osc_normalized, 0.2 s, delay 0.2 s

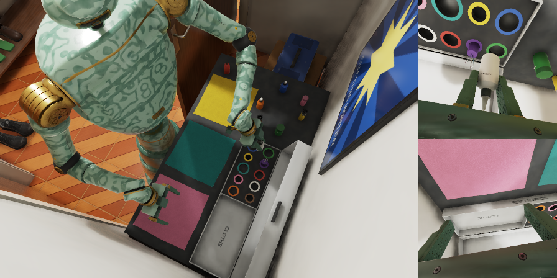R 379 -218 162, 44 18 -88, -38 92 -1, 110. L 478 218 145, 49 16 -86, -30 95 0, 29. Base. Camera 635 -207 1299, -27 24 -93, 75 66 -5

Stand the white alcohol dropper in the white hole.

[0.000, 0.000, 0.000, 0.000, 0.000, 0.000, -1.00, 0.162, -0.236, 0.000, -0.003, -0.005, -0.199, 0.57, 0.000, 0.000, 0.000]
